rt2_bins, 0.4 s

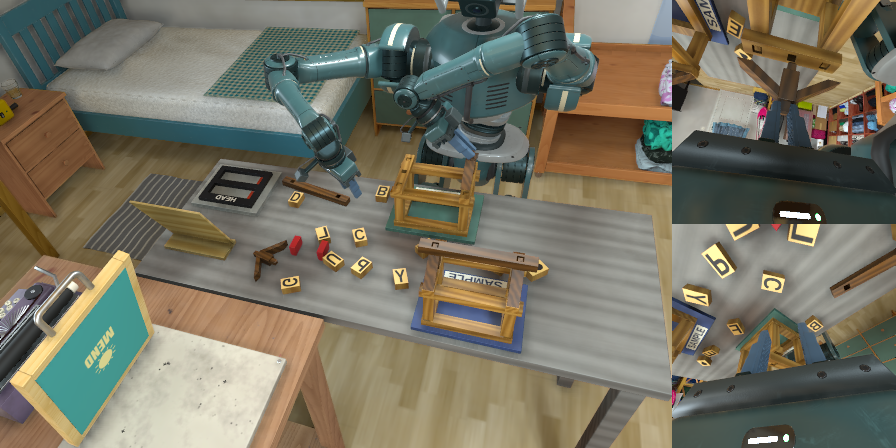R 408 -231 185, -27 16 -95, -52 -86 0, 39. L 268 31 243, -4 70 -71, -100 -5 0, 11. Base. Camera 1253 183 1001, -62 -35 -70, -38 92 -12

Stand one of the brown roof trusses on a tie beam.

0 128 128 128 128 128 128 165 129 128 119 129 127 130 255 128 128 128
